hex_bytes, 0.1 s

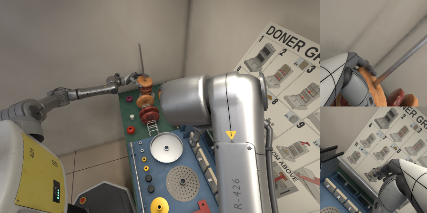R 126 388 234, 0 100 0, 88 0 47, 104, tips 9 -10 133, 25 112 135, 7 113 135, -11 113 131. L -148 725 895, 94 20 -29, -30 0 -95, 98, tips 9 11 132, 24 -90 136, 7 -117 135, -11 -97 131. Base. Camera 899, -3 75 66, 100 4 0

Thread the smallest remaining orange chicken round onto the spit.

8008008008008008000008008008008008008008008008008008008007E68008068008008000BB7FD8127F38008008007FA7E87F6800800800800800800
